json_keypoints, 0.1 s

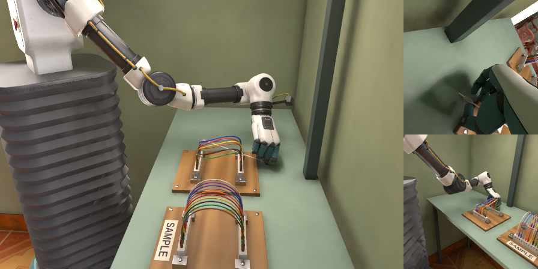R 415 -534 -3, -17 12 -98, -31 -95 -7, 8, tips 17 30 107, 18 64 108, 6 43 74, -10 40 66, -21 39 59. Base. Camera -227 -1154 513, 51 74 -44, 82 -57 -1
{"arm": {"points": [435.1, -548.4, 114.7, 419.3, -520.5, -1.8, 410.7, -547.1, -3.6], "thumb": [17.3, 30.5, 106.6], "index": [17.6, 63.8, 107.6], "middle": [6.4, 43.3, 74.2], "ring": [-9.9, 40.3, 66.1], "little": [-21.4, 39.3, 59.2]}, "base": [0.0, 0.0, 0.000]}

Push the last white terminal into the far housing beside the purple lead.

{"arm": {"points": [433.9, -547.9, 109.2, 418.3, -520.3, -7.3, 409.7, -546.8, -9.1], "index": [17.8, 63.7, 107.5], "middle": [6.4, 43.4, 74.5], "ring": [-9.9, 40.4, 66.3], "little": [-21.0, 39.3, 58.8]}}
